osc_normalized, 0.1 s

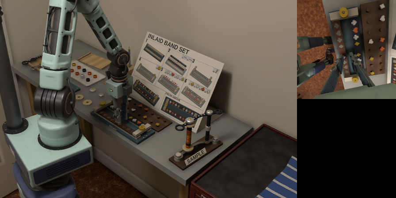R 331 112 55, 1 0 -100, 95 30 1, 25. Base. Camera -340 -1125 1093, 45 69 -56, 84 -54 0

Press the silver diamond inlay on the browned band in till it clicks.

[0.112, 0.071, 0.006, 0.002, 0.000, 0.205, 0.64, 0.000, 0.000, 0.000]
